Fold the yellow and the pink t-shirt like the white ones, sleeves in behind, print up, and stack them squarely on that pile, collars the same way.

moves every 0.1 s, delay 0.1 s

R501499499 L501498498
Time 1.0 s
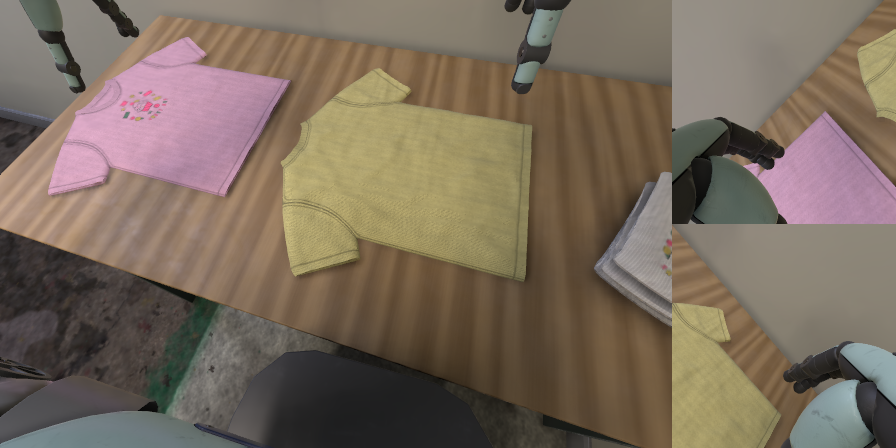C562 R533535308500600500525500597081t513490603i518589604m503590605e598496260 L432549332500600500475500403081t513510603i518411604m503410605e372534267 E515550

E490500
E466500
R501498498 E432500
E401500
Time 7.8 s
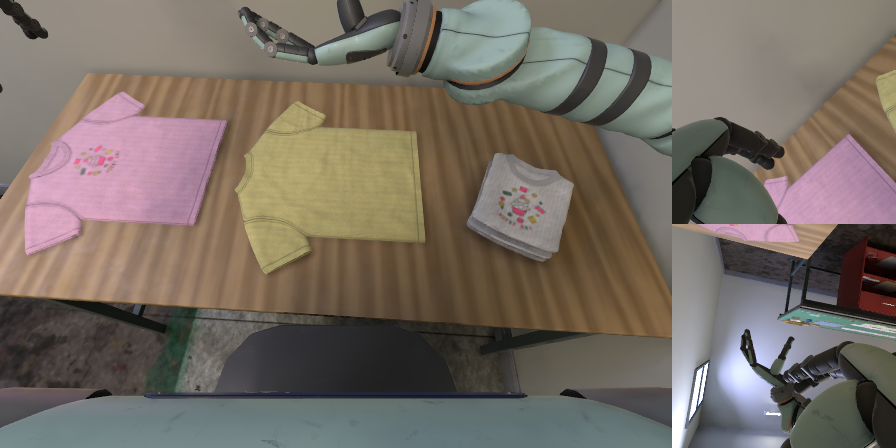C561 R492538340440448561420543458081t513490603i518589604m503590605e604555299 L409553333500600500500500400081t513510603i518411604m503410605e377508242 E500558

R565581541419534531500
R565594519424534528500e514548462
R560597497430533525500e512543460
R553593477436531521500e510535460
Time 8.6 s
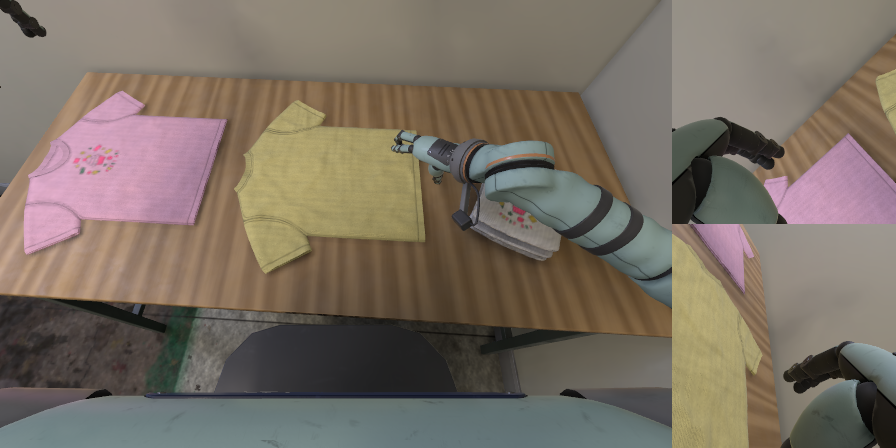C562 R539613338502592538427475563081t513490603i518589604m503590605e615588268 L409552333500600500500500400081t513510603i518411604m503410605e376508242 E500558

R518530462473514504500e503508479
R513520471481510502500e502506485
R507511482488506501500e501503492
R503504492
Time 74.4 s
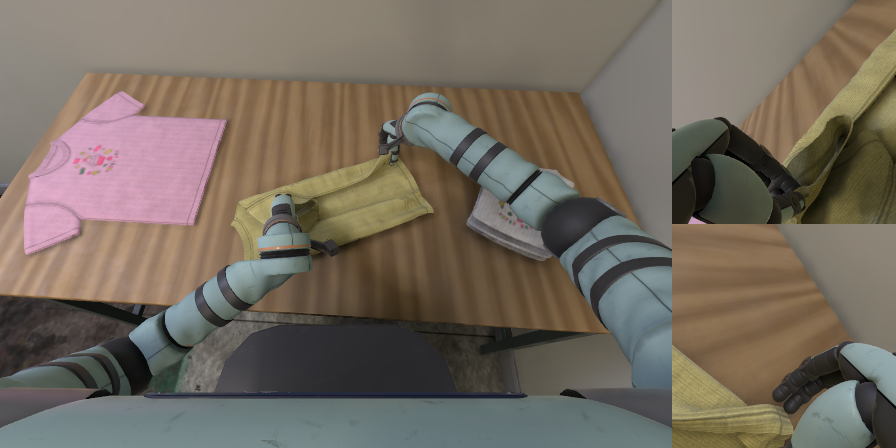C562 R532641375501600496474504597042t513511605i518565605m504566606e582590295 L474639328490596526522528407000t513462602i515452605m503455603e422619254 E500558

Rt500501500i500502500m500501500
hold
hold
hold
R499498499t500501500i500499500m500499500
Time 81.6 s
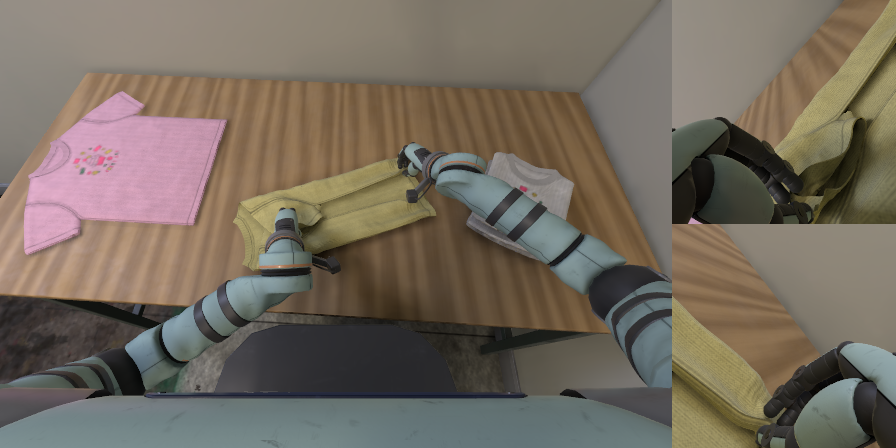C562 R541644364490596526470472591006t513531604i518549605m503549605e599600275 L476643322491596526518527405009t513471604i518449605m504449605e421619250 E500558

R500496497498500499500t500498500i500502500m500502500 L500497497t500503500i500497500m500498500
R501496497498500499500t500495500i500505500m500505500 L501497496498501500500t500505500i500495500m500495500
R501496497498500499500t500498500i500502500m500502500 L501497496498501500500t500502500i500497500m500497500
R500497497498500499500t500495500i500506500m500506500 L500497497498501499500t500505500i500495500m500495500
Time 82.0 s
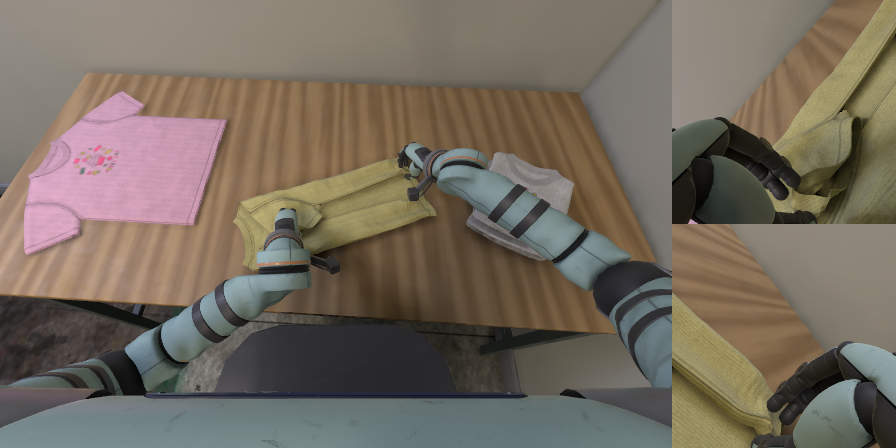C562 R541644363492597522470477593021t512523604i518556605m503556605e599598276 L477642321492597522517523404021t512478604i518444605m504444605e421620250 E500558

R500497496498500499500t500496500 L500497497497501499500m500496500e499499502
R500497496498500499500 L501497496
R501496496498500500500e504494503 L501497495498501499500
R501495494497500499500 L502496493497501499500
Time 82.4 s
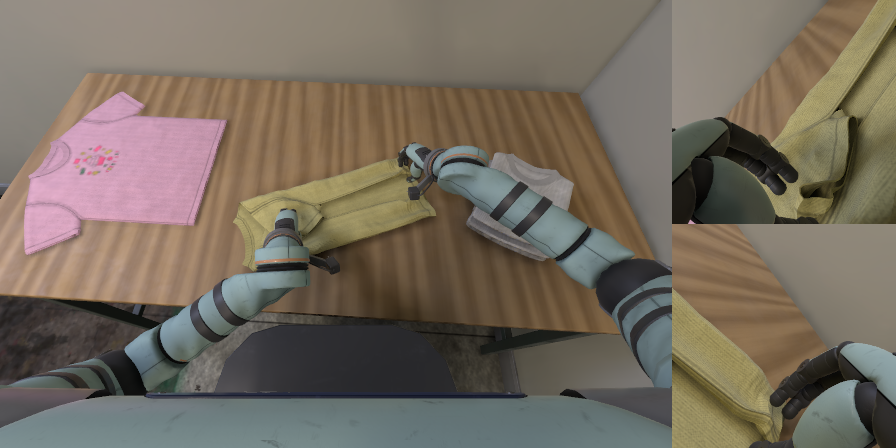C562 R542643362493598519470480593029t512519604i518561605m503561605e600598276 L477641319493598519516520403029t512481604i518440605m504439605e422620250 E500558

R502495492496500498500 L502495491496501499500
R502494492496500499500 L502494492496502499500
R503492492496500499500 L502493494496502499500
R504490493496500498500 L499490499497502498500
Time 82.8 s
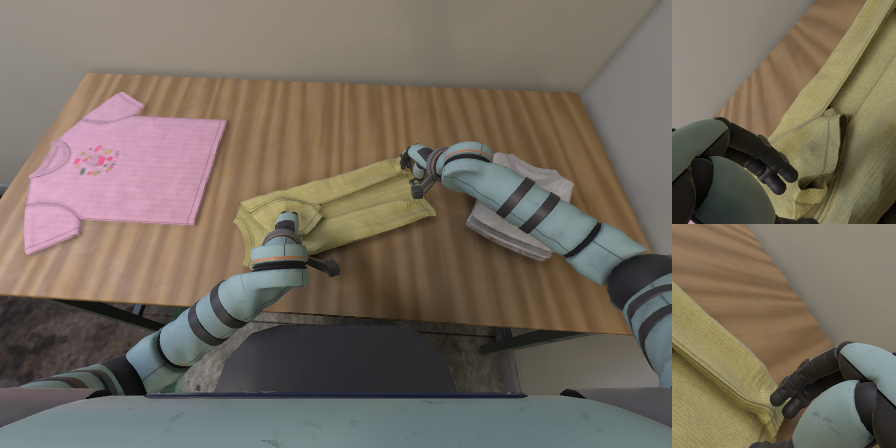C561 R543641359495599513470486594030t512518604i518561605m503561605e602595277 L478639316495599513513514402030t512482604i518440605m504439605e423620248 E500558

R505488494496499498500 L496487503497502498500
R506485494496500498500 L494484507496501499500
R507483494496500499500 L492480510496501499500e508499511
R508481494496500499500 L491478512496502499500e507499513
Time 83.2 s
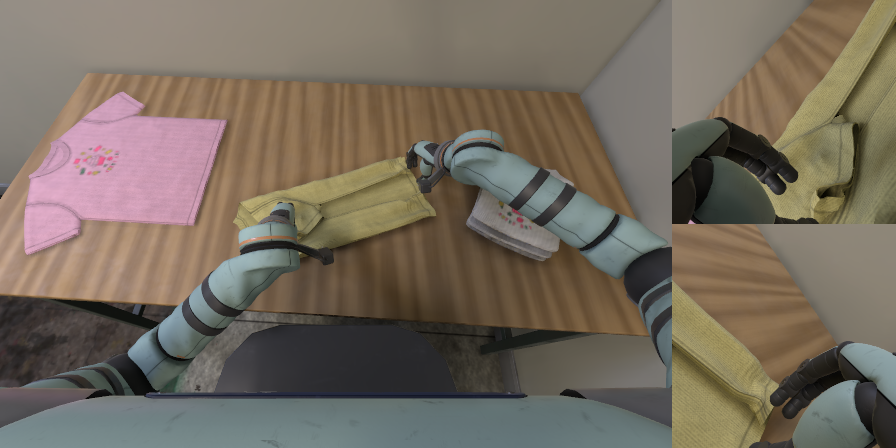C562 R545636356497600507469492595030t512518604i518561605m503561605e605591278 L477634318498600507511508401030t512482604i518440605m504439605e425621249 E500558

R508480494496500498500 L490477513496502499500e509499513
R508481495496500498500 L490478512497501499500e510498514
R507483496497500499500 L491481510497501499500e504496515
R505487497 L493486508e500496515
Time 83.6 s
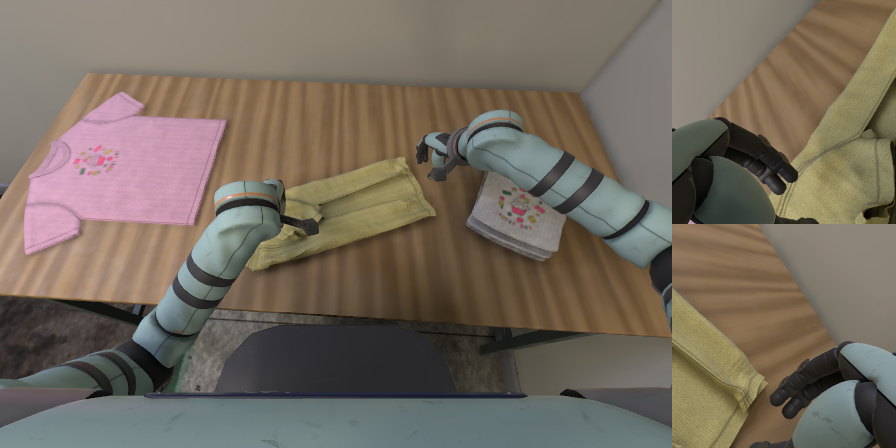C562 R549628354499600502469498595030t512518604i518561605m503561605e609586279 L473625324500600502509502400030t512482604i518440605m504439605e429620254 E500558

R503491498499500499500 L495490505499500500500e497496512
R501495498 L497494502
hold
hold
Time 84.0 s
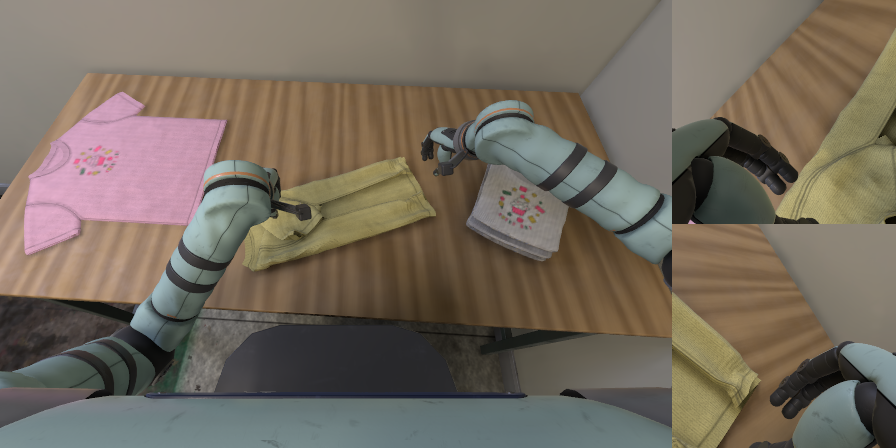C562 R551626353500600500469500595030t512518604i518561605m503561605e611583279 L471621326500600500509500400030t512482604i518440605m504439605e428619259 E500558

hold
B500501495
B498504482
B496508464
R498497498500500500500 B495511449
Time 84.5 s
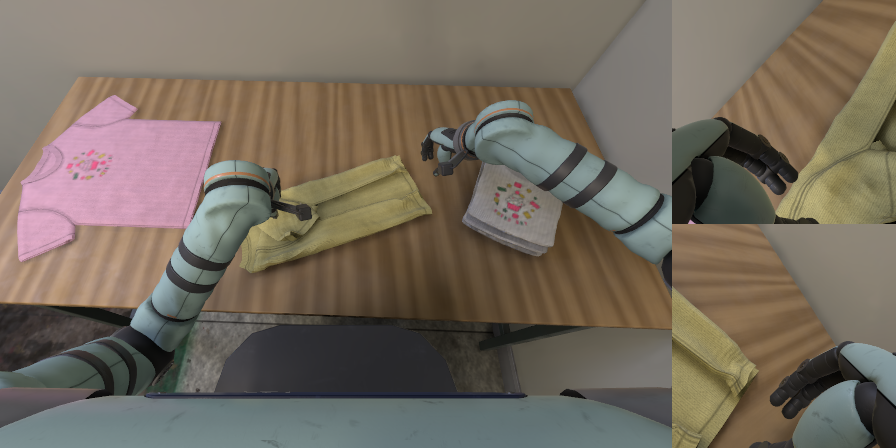C562 R551626353500600500469500595030t512518604i518561605m503561605e611583279 L471622326500600500509500400030t512482604i518440605m504439605e428618258 E500558

B495513442
B495513442
B495512449
B496508462
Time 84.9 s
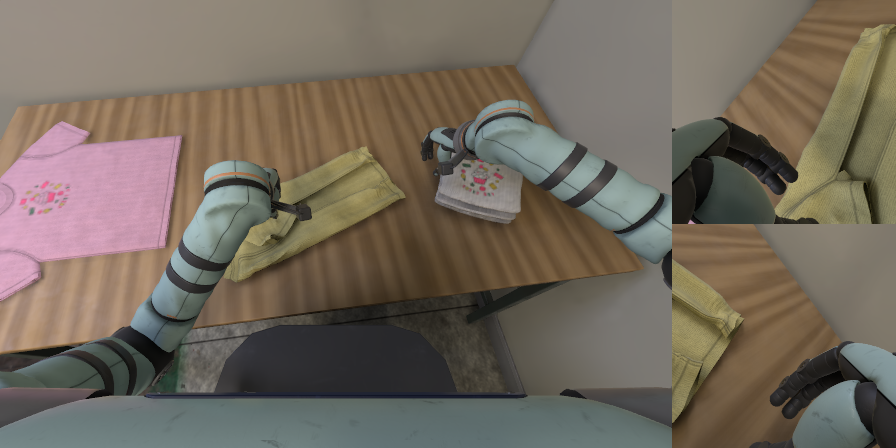C561 R551625353500600500469500595030t512518604i518561605m503561605e611583280 L471621326500600500509500400030t512482604i518440605m504439605e428619259 E500558

B498504480
hold
hold
hold
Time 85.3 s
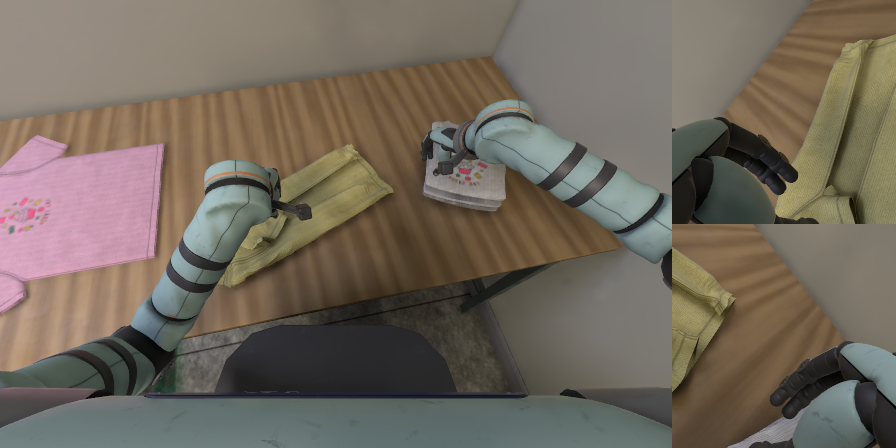C561 R551626354500600500469500595030t512518604i518561605m503561605e611583279 L471622326500600500509500400030t512482604i518440605m504439605e429619259 E500558

hold
R499498498
hold
hold
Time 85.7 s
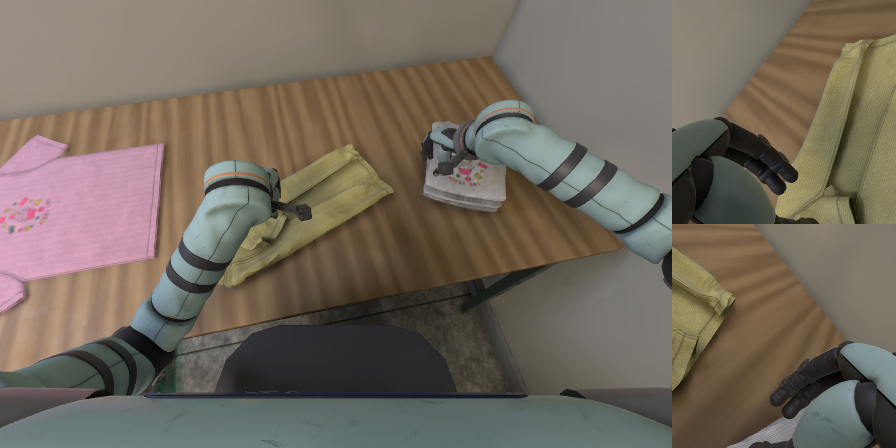C562 R551626353500600500469500595030t512518604i518561605m503561605e611583279 L471621326500600500509500400030t512482604i518440605m504439605e428619259 E500558

hold
R499499499500499500500 L500499500
R498498499500498500500 L501499501500501500500t500501500
R498498499500497500500 L502499502500502500500
R497499499500495500500t500499500 L502499504500503500500i500499500
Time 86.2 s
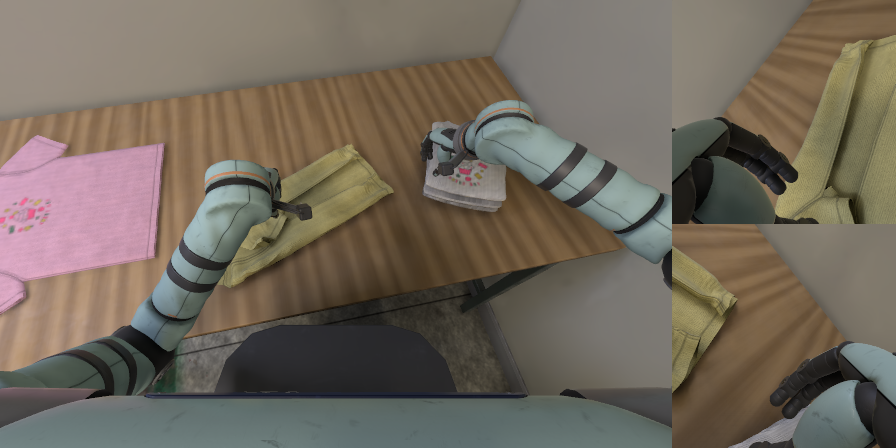C562 R550626353500600500468500595030t512518604i518561605m503561605e611583279 L471622326500600500508500400030t512482604i518440605m504439605e428618259 E500558

R496499499500494500500 L504500506500504500500
R495499499501492500500i500501500m500501500 L505500508500505500500m500499500
R495499499501491500500 L505500509501505499500
R494499499500490500500 L506500510501506499500
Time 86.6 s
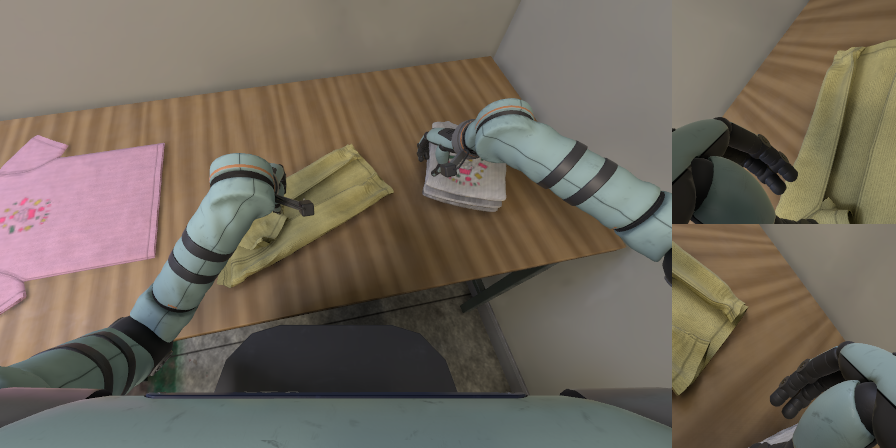C562 R549626353500600500459500591031t512518604i518561605m503561605e611582280 L473622329500600500502500400031t512482604i518439605m504439605e427617263 E500558

R493499499500488500500 L507501511500507500500
R493500499500487500500 L508501512500507500500t500501500
R492500500500486500500 L509501514501508500500
R492500500500485501500 L510501515501508500500
